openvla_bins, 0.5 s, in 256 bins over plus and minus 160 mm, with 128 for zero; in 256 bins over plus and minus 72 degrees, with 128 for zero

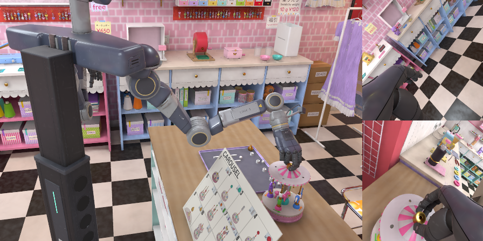R 400 163 1159, 8 90 44, 25 41 -88, 16, tips 15 29 124, 23 61 126, 6 59 125, -10 43 56, -22 42 51. L -450 -204 1669, -3 90 44, -16 43 -89, 96, tips 15 12 123, 21 -106 124, 4 -106 125, -13 -107 122, -28 -104 102. Base. Camera 858, 3 -90 -44

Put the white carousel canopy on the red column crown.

129 131 130 128 125 127 3 128 128 128 128 128 128 128 128 128 128 128 128 128 128 128 128 128 128 128 128 128 255 128 128 128 128 128 128 128 128 128 128 128 128 128 128 128 128 128 128
